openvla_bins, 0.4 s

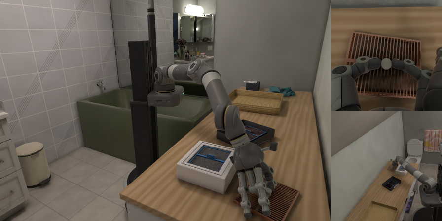R 334 270 684, 44 88 -17, -66 19 -73, 20, tips 0 -24 158, 30 114 165, 0 19 160, -30 114 166. Base. Camera 509, -3 -95 -33

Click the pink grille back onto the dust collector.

128 124 126 128 128 128 8 128 128 128 128 124 130 128 128 128 128 128 127 128 128 128
